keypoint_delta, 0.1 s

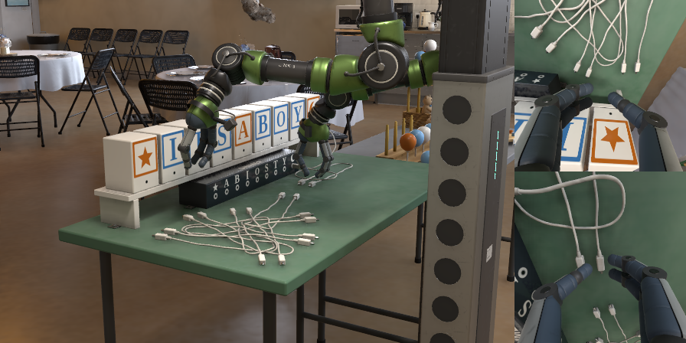R 155 487 1994, -1 100 -9, 88 -3 -47, 22, tips 0 -20 145, 12 19 146, -12 19 146. L -148 367 1614, -22 97 13, -53 0 -85, 21, tips 0 20 145, 12 -18 146, -12 -18 146. Base. Camera 1328, 0 24 97, 100 1 0

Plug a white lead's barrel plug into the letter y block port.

R501523501507500497493501504t500504500i500497500m500496500 L500500500497500496502500504t500500500i500500500m500500500
